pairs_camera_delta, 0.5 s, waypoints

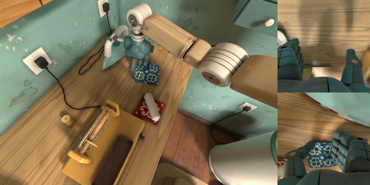R -16 -145 704, -7 51 86, 28 -82 50, 61, tips 0 -45 180, 43 42 183, 14 42 183, -14 42 183, -43 42 183. L -367 392 297, -9 50 86, 45 -75 48, 156, tips 0 97 180, 43 -93 183, 14 -93 183, -14 -93 183, -43 -93 183. Camera 558, 7 -51 -86

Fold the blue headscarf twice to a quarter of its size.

R: position x=-1 y=+3 z=-1 rotation rx=-0.1 ry=-0.2 rz=+0.0 grip=+10 thumb thumb_x=+0 thumb_y=-5 thumb_z=+0 index index_x=+0 index_y=+3 index_z=+0 middle middle_x=+0 middle_y=+3 middle_z=+0 ring ring_x=+0 ring_y=+6 ring_z=+0 little little_x=+0 little_y=+6 little_z=+0 | L: position x=+0 y=+0 z=+0
